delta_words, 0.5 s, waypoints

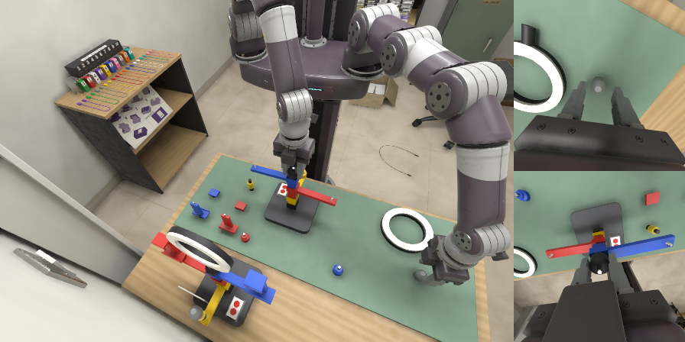R 46 549 428, 0 100 -1, -90 0 44, 33. L 376 704 187, 0 100 -1, -23 0 -97, 44. Base. Camera 765, -8 78 62, 99 11 0

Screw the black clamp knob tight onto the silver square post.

R down 3 away 1 cw 65 close 33 L right 0 B500500500
